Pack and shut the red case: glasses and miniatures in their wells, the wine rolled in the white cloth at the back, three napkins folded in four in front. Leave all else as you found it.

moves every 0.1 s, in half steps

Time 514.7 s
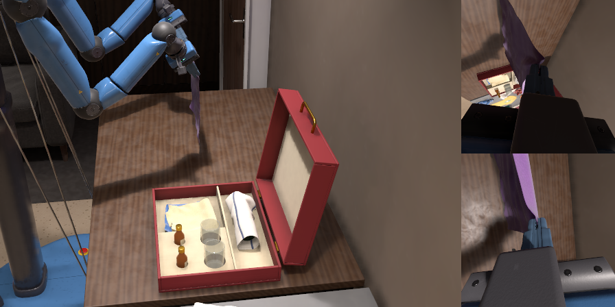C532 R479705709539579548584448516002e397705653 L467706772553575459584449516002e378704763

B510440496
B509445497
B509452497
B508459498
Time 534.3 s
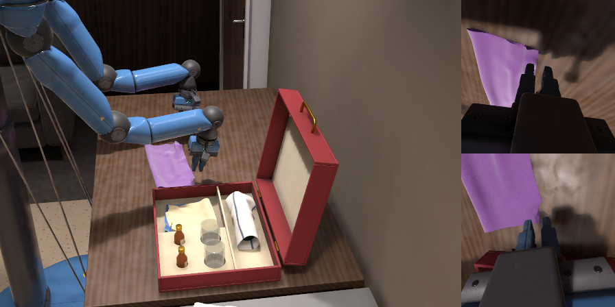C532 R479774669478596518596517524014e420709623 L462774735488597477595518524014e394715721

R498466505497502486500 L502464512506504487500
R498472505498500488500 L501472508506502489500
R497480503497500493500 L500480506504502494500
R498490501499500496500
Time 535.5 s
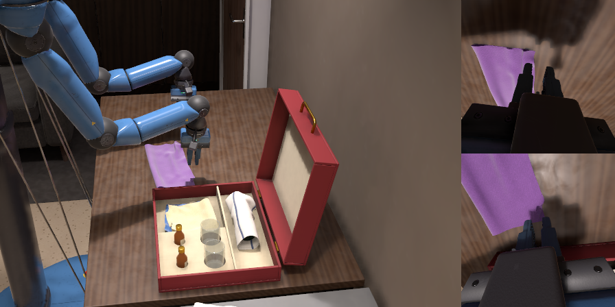C532 R475770670490599513599508514014e412714622 L462766739498599485600504507019e389717720

R477516501492518497500 L499494513505530492500
R477516502492518497500 L498494511503530492500
R477518502492516497500 L498494511503530492505
R479518502494514496500 L499494513506530493500
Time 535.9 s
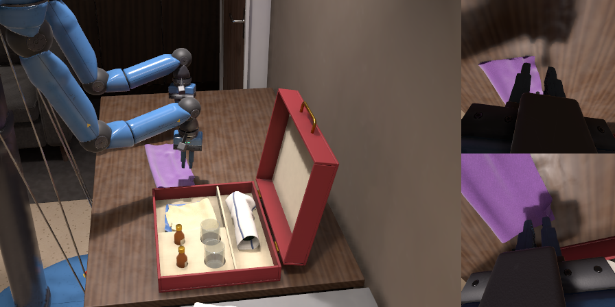C532 R470774671495600507600505500014e407715621 L462765742501599488599497484024e388717720

R483518500495514498500 L496496512506530493500
R486518501495514498500 L495496510504530494500
R487520501495512498500 L494496511505530496504
R487522501495512498500 L494496513505530496500
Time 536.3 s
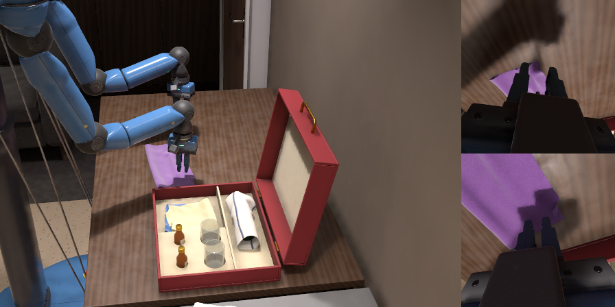C532 R467778671497600504599503490014e404716621 L461764745503600492592494461028e386718719

R487520501495512498500 L496496512505530496500
R489520500496512495500 L496496512505530496500
R491520499497512497500 L494496511505532496504
R497520499497508499500 L494496511506532498500
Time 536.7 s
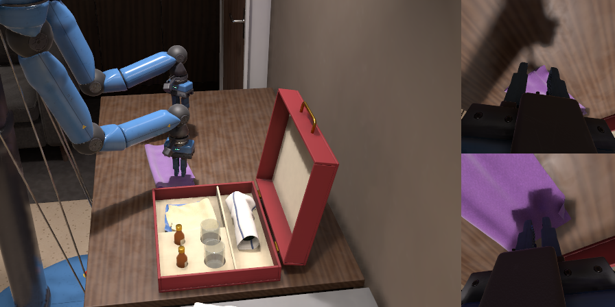C532 R464783671500600501598500481014e402717621 L460763747504600495580493440032e385718719

R506520498 L494494511504530499500
R514518497 L495494510504530499500
R518514495 L495494510504530500504
R522508496 L495496510506530500500
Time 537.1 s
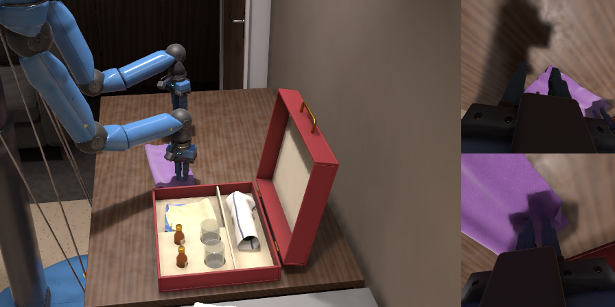C532 R467787670500600500598500479014e404716622 L459762750504600497564495423036e385718719

R526504494 L495496510506530498500
R528500494 L495496508506532498500
R528500494 L497496508506532498504
R528500494 L497496510504530500500
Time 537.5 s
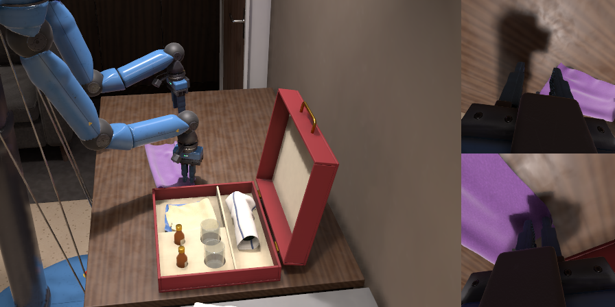C532 R472788669500600500598500479014e409714623 L458761752505600500546498411040e383718719

R530498495 L495496510503530501500
R530500495 L495496508502530499500
R529498493 L497498508502530499500
R521498494 L497498508503524501500
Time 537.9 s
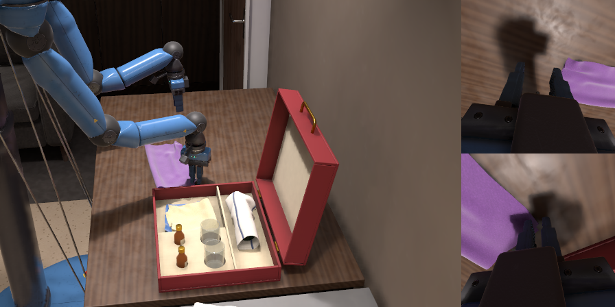C532 R479788667500600500598500479014e414712625 L457761754506600501522499402040e383718720

R516498498 L498498505501516502503
L499498503500508500500
hold
hold
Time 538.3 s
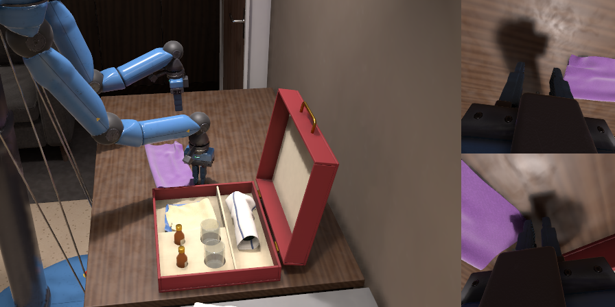C532 R481788667500600500598500479014e415711626 L457761755505600501514500401043e384718720

hold
hold
hold
R500482504499502498503 L499498503500508500500
R496464512500504496509 L498498505500516500503
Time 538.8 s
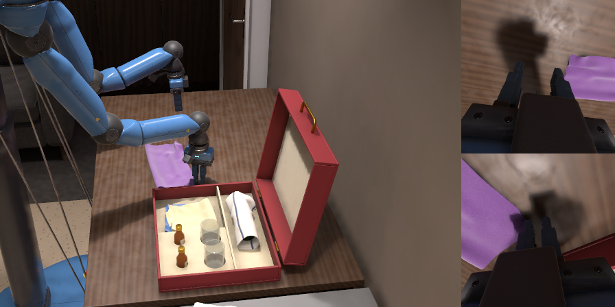C532 R481786668500600500598500479014e415711625 L457760755505600501512500401043e384718720

R485452523502508495500 L498496505502522499500
R472446532502510495514 L498496505502526499500
R458448542503512497500 L498496505502526499500
R447458546504514499508 L498498505503524501500
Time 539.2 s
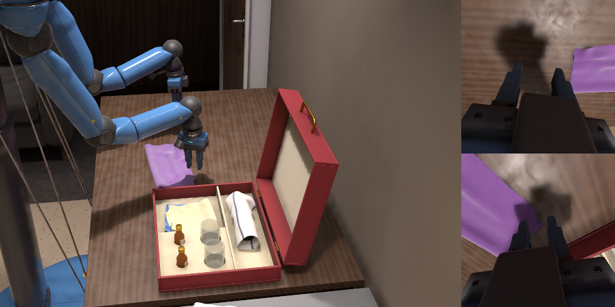C532 R476775674504600502596496472028e409714625 L457760756506600501493501400046e383718720

R442464550504514499500 L500498504501524502500
R440468551504514499504 L500498504500522500500
R438476550502512499500 L500498504502520499500
R435484549501512502504 L498498501502518499503
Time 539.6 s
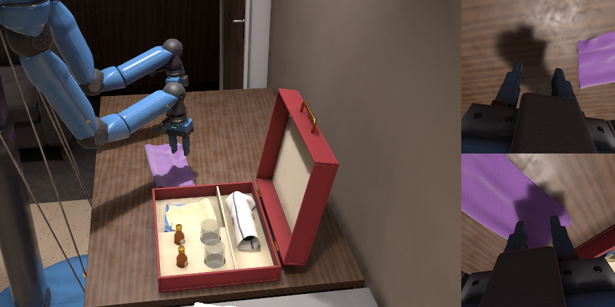C532 R462768686506600503592496462037e403715627 L456760757505600501476502403046e384718721

R432490550501512504500 L500498500500516500500
R432494552501512504503 L500500500500516500500
R432498552501514502500 L500500500502516499500
R432502552499514503500 L500500500503516501503
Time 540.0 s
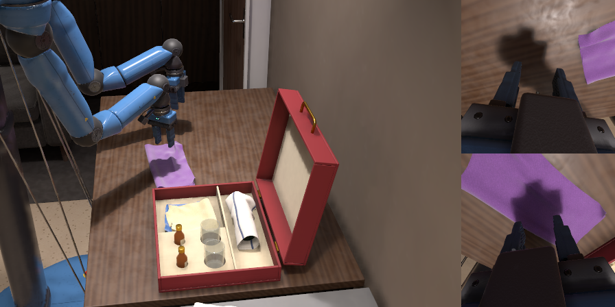C532 R447766697505600503588497453044e398715630 L456759757506600501464503407049e384718721

R434510551497510503500 L500500500501516502500
R438514550494508502500 L500500500500514500500
R451512540494506502500 L498500501500510500500
R468510528496504501500 L498500501500508500500
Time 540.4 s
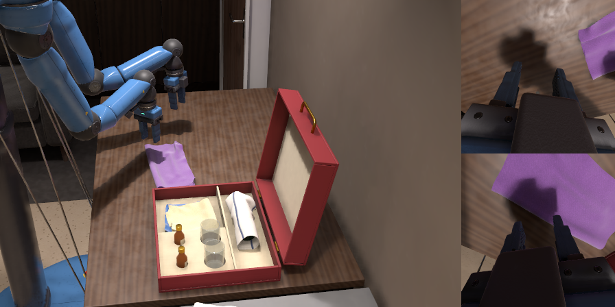C532 R435769707504600500585496447044e396714637 L456760757505600501455503411049e384718721

R484506513
L501498497
hold
hold
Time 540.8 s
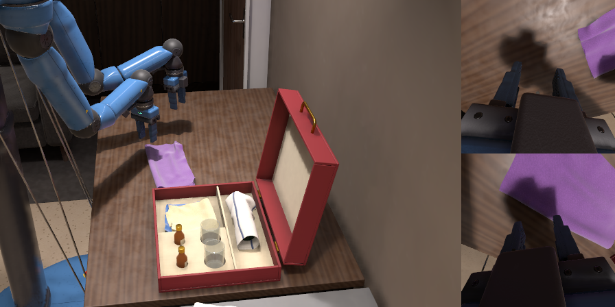C532 R432770709503600498584496446044e396713638 L456759757505600501453503412049e384718721

hold
hold
B500504500
B499513500
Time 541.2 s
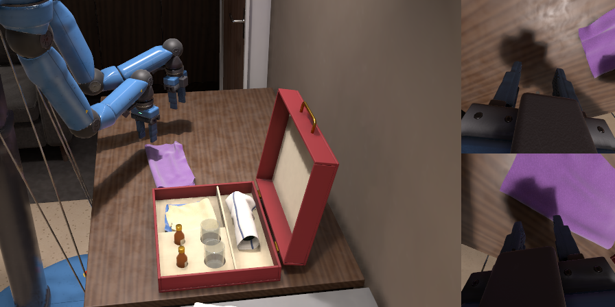C532 R432770709503600499584496446044e396713638 L456759757505600501453503412049e384718721

B499524500
R498500507498500501500 B499529500
B499526500
B499516500
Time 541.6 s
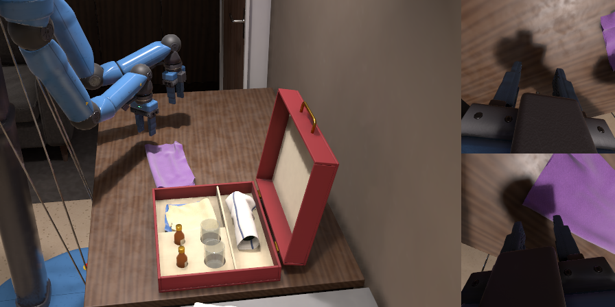C532 R429770722503600498584496446044e394713649 L454760770505600500453503412049e382718732

hold
hold
hold
L500498496
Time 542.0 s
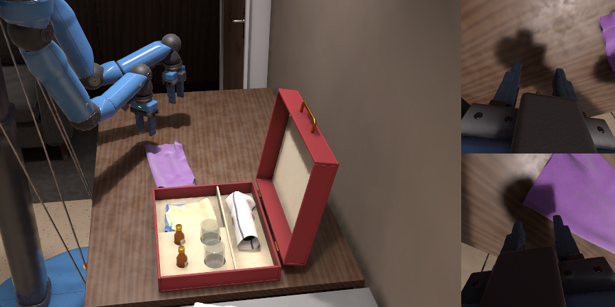C532 R430770720503600499584497446044e393713651 L454759768505600501453503412049e381718733

hold
hold
hold
hold
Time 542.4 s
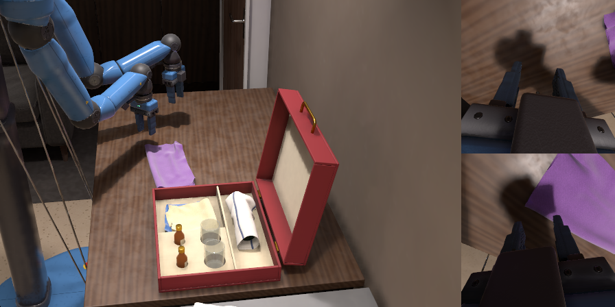C532 R429770722503600498584496446044e393713651 L454760770505600500453503412049e381718733

hold
hold
R497512503
R496526512
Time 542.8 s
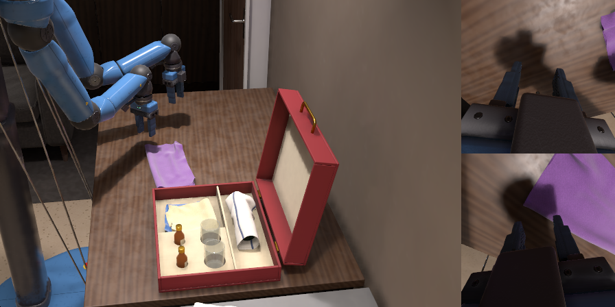C532 R429772722503600498584497446044e393713651 L454759769505600501453503412049e381718733

R494538517500498500500
R493544516
R494548511
R497548508
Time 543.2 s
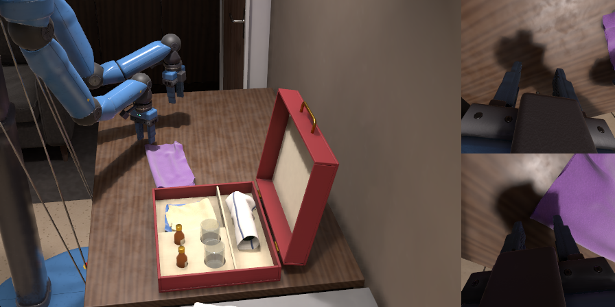C532 R428782725503600498585497447044e394711654 L454760770505600501453503412049e381718733

R497540503
R499526503
R500512500
R500504500
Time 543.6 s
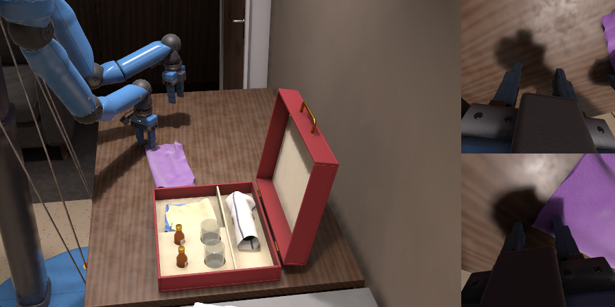C532 R428787725503600498585497447044e394710655 L454760769505600501453503412049e381718733

hold
hold
R500500500
R500502500
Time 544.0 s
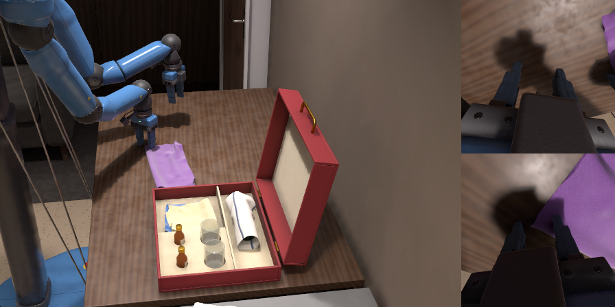C532 R428787725503600498585497447044e394710655 L454760769505600501453503412049e381718733

R500506500
R500508500
R500508500
R500506500
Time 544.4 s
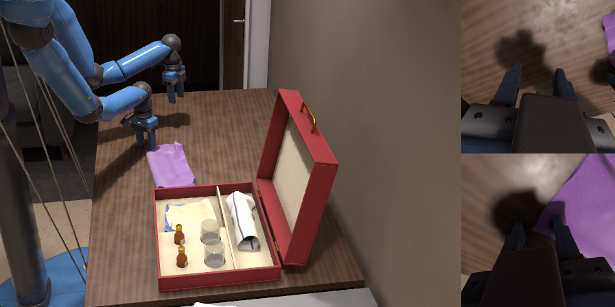C532 R428789725503600498585497447044e395710656 L454760769505600501453503412049e381718733

R500506500
hold
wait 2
R501506497500500500496
R501506497500500500491
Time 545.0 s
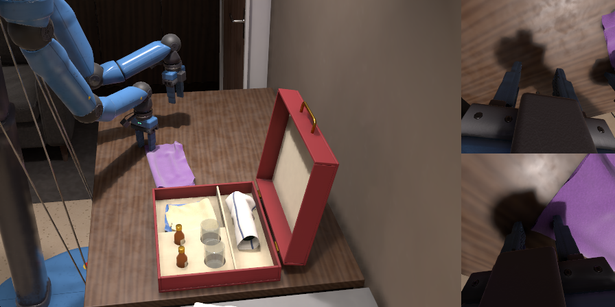C532 R428789725503600498585497447044e395710656 L454759769505600501453503412049e381718733

R503506497
R505506496500500500487
hold
R505506496500500500482
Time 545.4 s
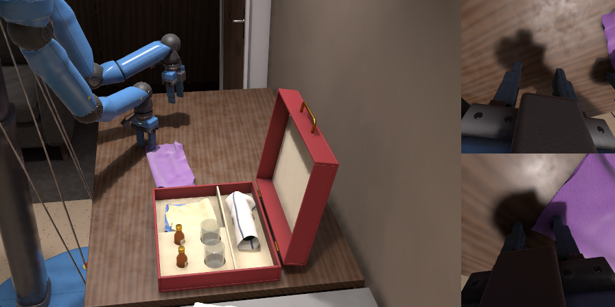C532 R428789725503600499585497447044e395710656 L453759769505600501453503412049e381718733

R505506496
R504506494500500500478
R502506495
R500506496498498501494
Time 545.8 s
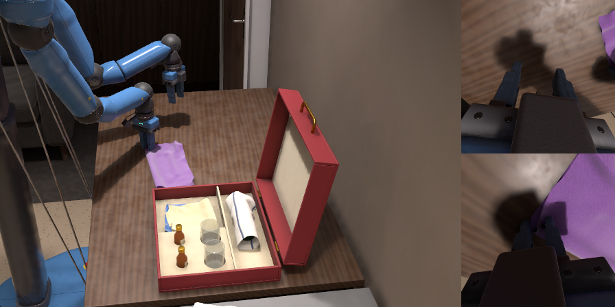C532 R430789725503600499585497447022e395710655 L454760769505600501453503412049e381718733

R500506496
R500508496500500500495
hold
R500508496499500503497
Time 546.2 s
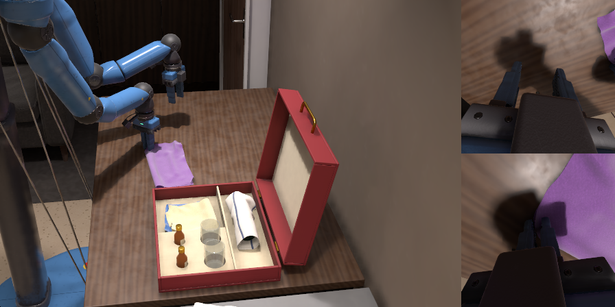C532 R430789725504600499585496447012e395710655 L454759769505600501453503412049e381718733

R502508495
R502508495498500501497
R502508495
R502508495
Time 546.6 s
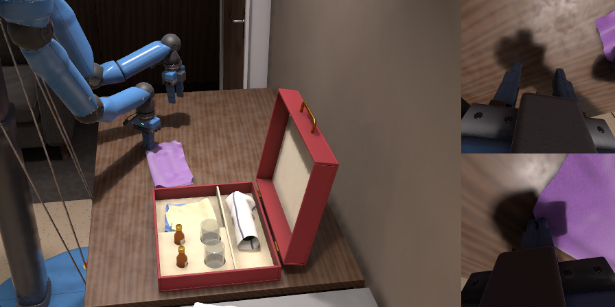C532 R431789724503600498585497447004e396710655 L454759769505600501453503412049e381718733

hold
R502508495
hold
hold
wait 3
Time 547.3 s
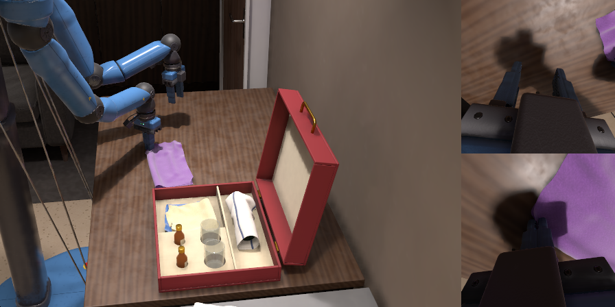C532 R431789724503600499585497447004e396710655 L454759769505600501453503412049e381718733

R500506496507500497500 L502502495
R500504496514500492500 L502504489
R500502496521500488500 L504504481
R500500496527500485500 L504504477
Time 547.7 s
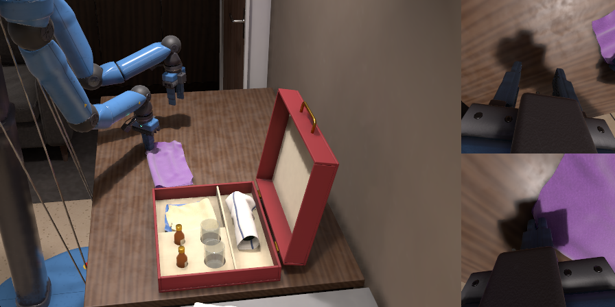C532 R431789724510599511585498447003e392714648 L454760766505600501453503412049e381718732

R500496496528500485500 L503504475
R501494497528500485495 L503506475
R500494500529498487500 L504508471
R500492500525498488500 L501512465
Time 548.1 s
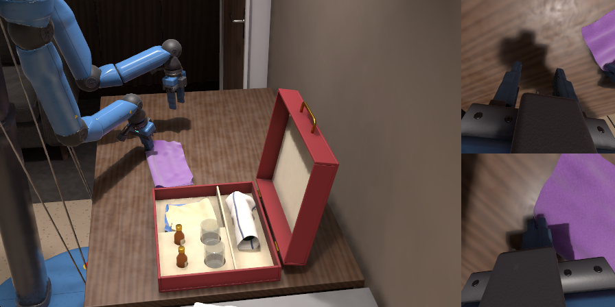C532 R431788723518594529585500447003e386719635 L455762761505600501453503412049e380719730

R500494500517500489500 L502518456499500503500
R498496501512500493500 L503524447498500505500
R500498500510500494500 L502526444498500505500
R499500498509500495500 L503528441497500503500
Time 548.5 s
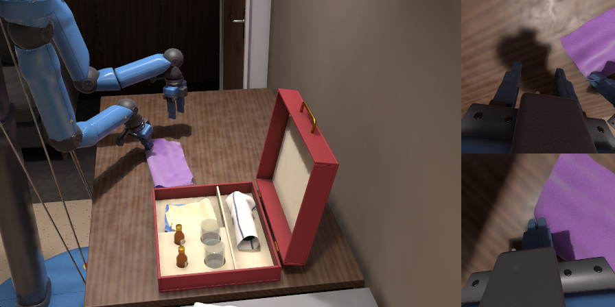C532 R431787723525588540585500447002e383721629 L455767749502600500453501412049e378719727

R500498500509500495500 L503528441495500504500
R500498500509500495500 L501526442496500506500
R500498500507500495500 L502520454
L501514470499500503500
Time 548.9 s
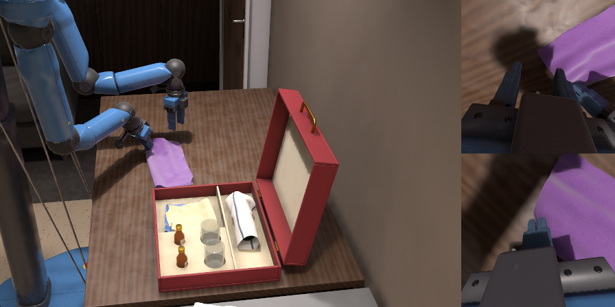C532 R431786723528585544585500447002e382721626 L456772738499600498453498412049e378720725

R500500500502500499500 L501506485
hold
hold
L498500501
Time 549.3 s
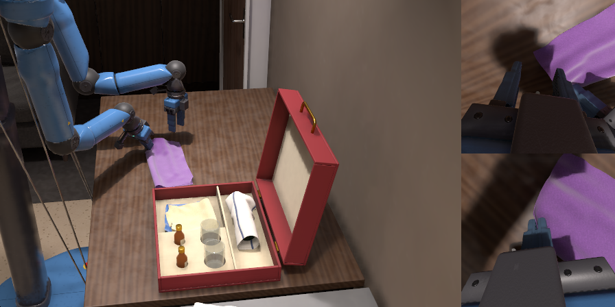C532 R431786723528585545585500447002e381721626 L456773736498600498453497412049e378720725

hold
hold
R498500501503500497500 L499510496500498500500
R498498501505502492500 L497520493500496500503
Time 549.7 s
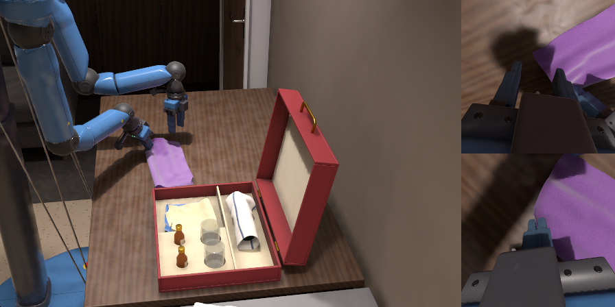C532 R431786723529584546585500447002e381721626 L456774736498600497454497411049e378720725

R500498500506502487500 L496530491500496500500
R500498500507502484500 L496536489499496498500
R500498500505502490500 L495540491
R499500498502502495500 L498540494500498500500
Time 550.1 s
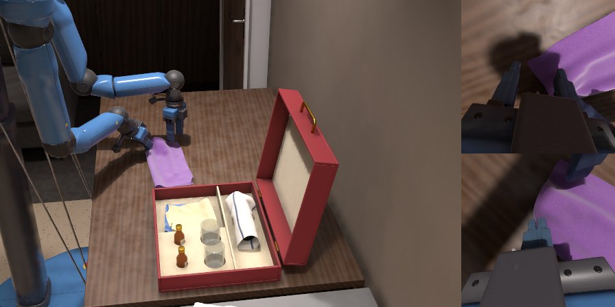C532 R431786723537579549584494445002e380721623 L455783734498600497456497410052e377720724

L499532498
R500500500 L500522500
L500512500
hold
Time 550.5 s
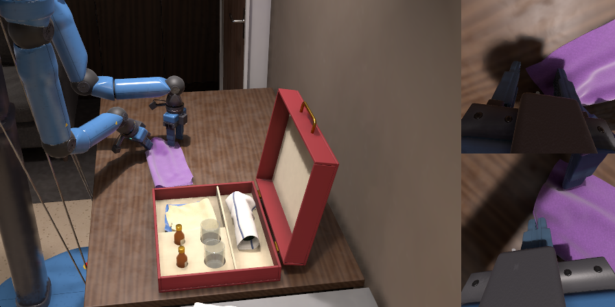C532 R431786723538579549583494445002e379722623 L455787734498600497457497410052e377720724

hold
L500500500
L500504500
L500506500
L500506500
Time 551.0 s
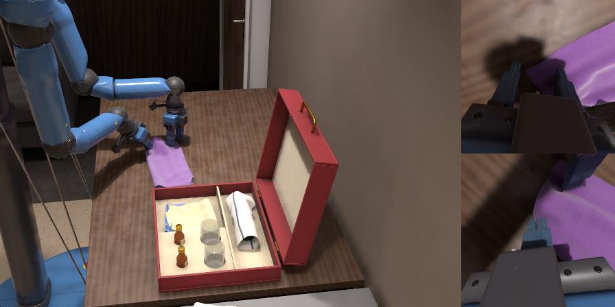C532 R431786723538579549583494445002e379722623 L455788734498600497457497410052e377720724

L500508500
L500508500
L500506500
L500504500
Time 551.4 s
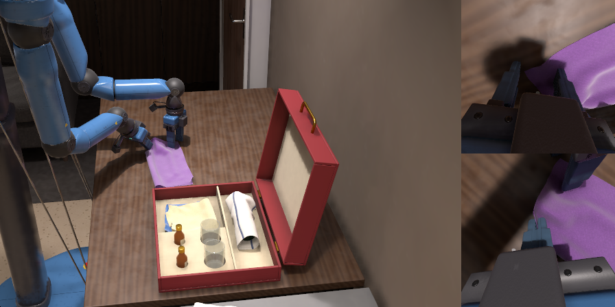C532 R431786723538579549583494445002e379721623 L455789734499600497457497410052e377720724

hold
hold
L499506498500500500496
L499506496500500500492
hold
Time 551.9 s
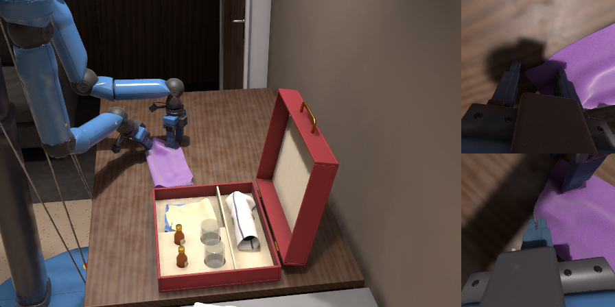C532 R431786723538579549583494445002e379721623 L455789734499600498457497410052e377720724

L496506495498500501487
L495506493
L496506495500500500493
L496506495
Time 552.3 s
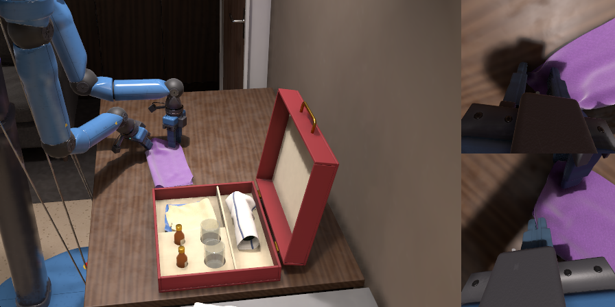C532 R431786723538579549583494445002e379722623 L454789733499600497457497410033e377720724

L497506497500500500497
L497506497
L497506497501500502495
L496506495
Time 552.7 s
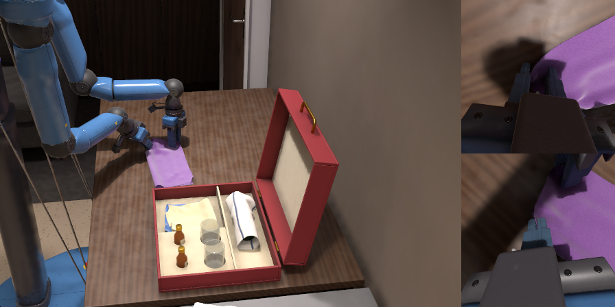C532 R431786723538579549583494445002e379722623 L454789732498600497456497410025e376720724

L497508497500500500496
L496508495
L497508497500500500495
L497508497
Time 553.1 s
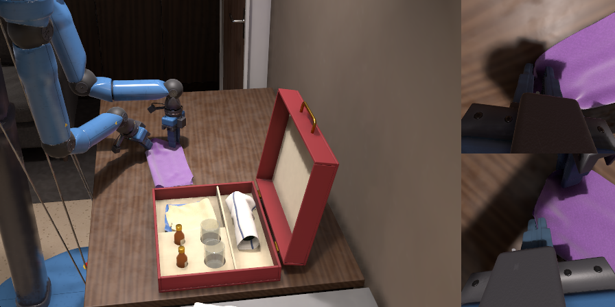C532 R431786723538579549583494445002e379722623 L454789731499600497456496410017e376720724

L497508497501500502495
L496508495
L497508497500500500496
L494508496
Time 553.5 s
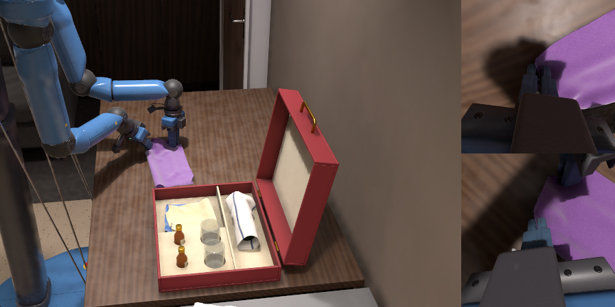C532 R431786723538579549583494445002e379722623 L453789730499600497456496410009e376720723

L494508496500500500497
hold
L497508497
L496508495
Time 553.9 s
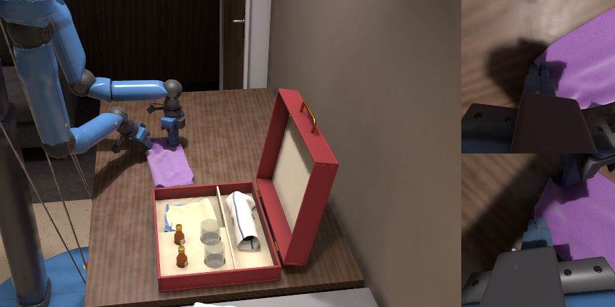C532 R431786723538579549583494445002e379722623 L453789730499600497456497410003e375720723

L496508495
hold
L495508498
hold
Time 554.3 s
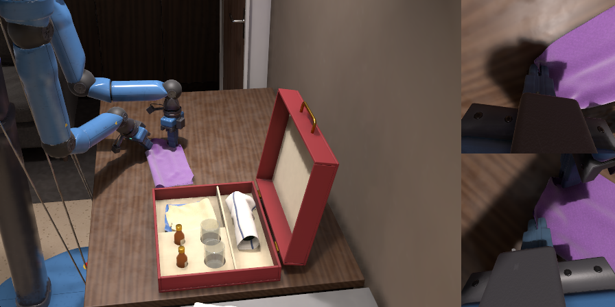C532 R431786723538579549583494445002e379722623 L453789729499600497456497410003e375720723

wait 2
R500496500 L497504499
R500482500e500482500 L497490499e500482500
R501466502e500464500 L497472499e500464500
R501456502e501456502 L499458498e500456500
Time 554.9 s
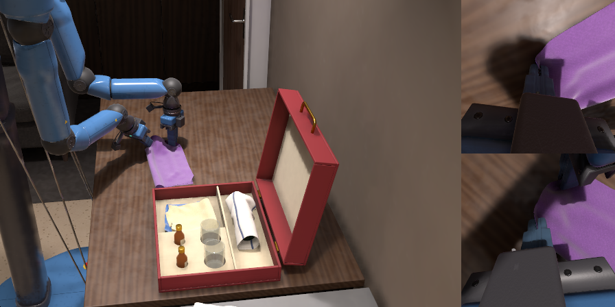C532 R431782723538579549583494445002e379718623 L453786729498600497456496410002e374717723

R499460498e500458500 L499460498e500458500
R499470498e500466500 L500470500e500466500
R500486500 L500486500
hold
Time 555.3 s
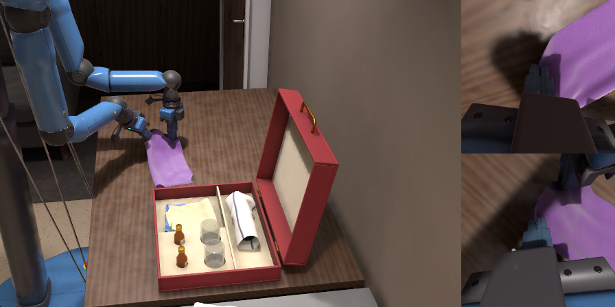C532 R431775723538579549583494445002e379711623 L452780729499600497456496410002e375710723

hold
hold
hold
hold
